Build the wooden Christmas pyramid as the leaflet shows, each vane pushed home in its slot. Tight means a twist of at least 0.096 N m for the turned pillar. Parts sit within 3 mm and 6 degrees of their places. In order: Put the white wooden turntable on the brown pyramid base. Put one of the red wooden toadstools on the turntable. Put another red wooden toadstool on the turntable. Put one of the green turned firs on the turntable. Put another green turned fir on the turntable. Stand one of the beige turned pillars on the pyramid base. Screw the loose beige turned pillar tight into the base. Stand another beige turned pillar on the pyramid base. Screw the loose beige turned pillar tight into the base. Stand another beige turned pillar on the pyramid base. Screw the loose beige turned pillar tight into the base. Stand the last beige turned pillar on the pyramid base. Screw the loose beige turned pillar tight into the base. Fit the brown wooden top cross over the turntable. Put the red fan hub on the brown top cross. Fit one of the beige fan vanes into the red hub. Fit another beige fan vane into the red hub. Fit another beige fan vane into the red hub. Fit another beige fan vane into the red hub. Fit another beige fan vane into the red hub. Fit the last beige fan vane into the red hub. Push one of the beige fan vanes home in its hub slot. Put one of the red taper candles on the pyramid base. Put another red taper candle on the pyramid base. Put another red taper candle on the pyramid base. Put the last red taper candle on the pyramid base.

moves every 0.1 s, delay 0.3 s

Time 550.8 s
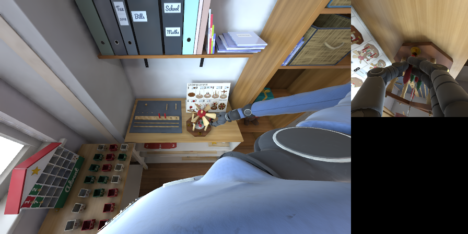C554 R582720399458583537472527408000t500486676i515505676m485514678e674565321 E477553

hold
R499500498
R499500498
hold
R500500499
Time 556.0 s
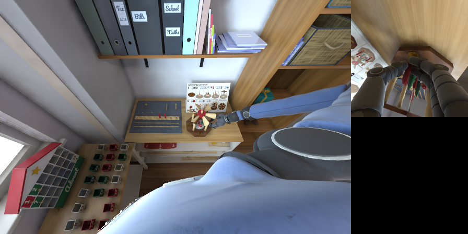C554 R582726399457583536471526408003t500485677i515507676m485513678e672568324 E477553

R500498499t500509497m500491497
Ri500498499
Rm500490496
hold
R499499499
Rt500504498m500495498
R499500498t500500499m500500501
Rt500498500i500502500m500501500
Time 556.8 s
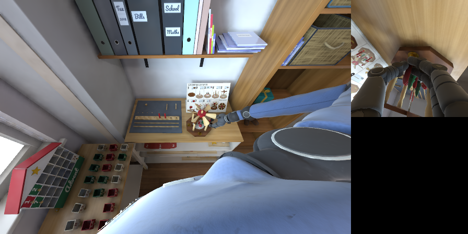C554 R582725399457583536471525408000t500486677i515504676m485513678e672568324 E477553

Rt500497500i500503500m500503500
Rt500496500i500505500m500504499
Rt500492500i500512501m500508499
Rt500494500i500513502m500506500
R500498499i500511502
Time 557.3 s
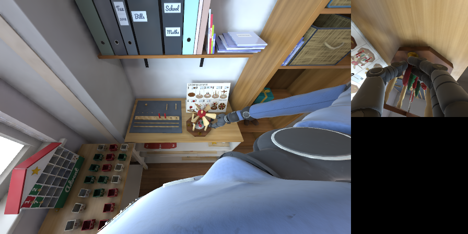C554 R582726399457583536471525408004t500484677i515505675m485515678e672569324 E477553

Ri500507501m500501500
Ri500504501
R503499496t500498500i500504501m500502500
R509499491
R512498487502501500500
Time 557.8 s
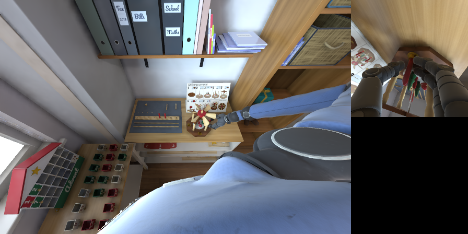C554 R582726399457583536471525408021t500477677i515519677m485522678e672568324 E477553

R509498488505502500500
R502497485509502499500i500501500
R497495476512502498500
R491492463513502499500
R484490450511502500500
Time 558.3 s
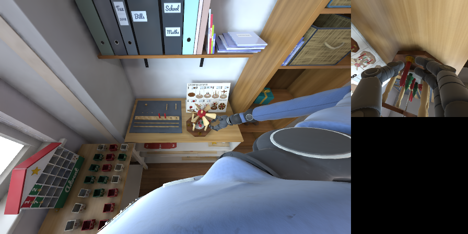C554 R587726395458582539470528409026t500475677i515523678m485524678e674567321 E477553

R474487444508501501500
R466486444506499501500
R456487451504498500500
R446488460502498499500
R438488474500498497500e483528520
